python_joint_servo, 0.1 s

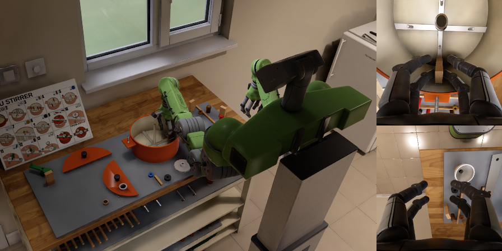R joints 21 -9 90 34 114 155 2, 489 -357 158, 0 0 -100, 0 100 0, 44, tips 18 -30 147, 18 30 146, -18 30 146, -18 -30 146. L joints -16 44 35 17 141 118 -23, 649 28 87, -2 0 -100, 100 2 -2, 31, tips 18 23 146, 18 -23 147, -18 -14 149, -18 13 148. Torso joints 702. Base. Camera -546 833 1367, 60 -46 -65, -56 -82 7
right.servo_j([0.372, -0.154, 1.572, 0.601, 1.983, 2.712, 0.040])
right.gripper.move(0.044)
right.move_thumb(0.018, -0.030, 0.147)
right.move_index(0.018, 0.030, 0.146)
right.move_middle(-0.018, 0.030, 0.146)
right.move_ring(-0.018, -0.030, 0.146)
left.servo_j([-0.286, 0.762, 0.606, 0.297, 2.452, 2.066, -0.394])
left.gripper.move(0.031)
left.move_thumb(0.018, 0.023, 0.146)
left.move_index(0.018, -0.023, 0.147)
left.move_middle(-0.018, -0.014, 0.149)
left.move_ring(-0.018, 0.013, 0.148)
torso.move(0.702)
base.move(0.000, 0.000, 0.000)

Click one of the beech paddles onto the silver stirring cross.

right.servo_j([0.372, -0.154, 1.573, 0.600, 1.982, 2.713, 0.039])
right.gripper.move(0.045)
left.servo_j([-0.289, 0.756, 0.617, 0.293, 2.441, 2.075, -0.400])
left.move_index(0.018, -0.024, 0.146)
left.move_middle(-0.018, 0.001, 0.144)
left.move_ring(-0.018, 0.000, 0.144)
